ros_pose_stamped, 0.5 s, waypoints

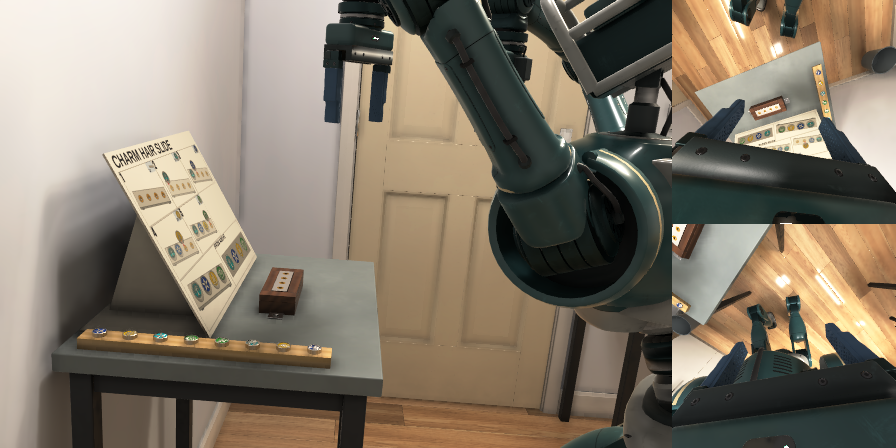R 270 -101 1127, 0 0 -100, 0 -100 0, 110. L 382 167 1137, 0 0 -100, -1 100 0, 105. Base. Camera -107 899 1178, 56 -80 -23, -81 -58 7
right_pose: {position: {x: 0.2704, y: -0.1007, z: 1.1270}, orientation: {x: -1.000, y: 0.000, z: 0.000, w: 0.000}}
right_gripper: {position: 0.1100}
left_pose: {position: {x: 0.3821, y: 0.1666, z: 1.1370}, orientation: {x: 0.003, y: -1.000, z: 0.000, w: 0.000}}
left_gripper: {position: 0.1047}
base: {forward: 0.0000, left: 0.0000, turn_left: 0.000}

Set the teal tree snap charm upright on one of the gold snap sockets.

right_pose: {position: {x: 0.2703, y: -0.1006, z: 1.1270}, orientation: {x: -1.000, y: 0.000, z: 0.000, w: 0.000}}
left_pose: {position: {x: 0.3908, y: 0.2154, z: 1.0885}, orientation: {x: 0.152, y: -0.988, z: -0.001, w: -0.001}}
left_gripper: {position: 0.0377}
base: {forward: 0.0002, left: 0.0001, turn_left: 0.000}
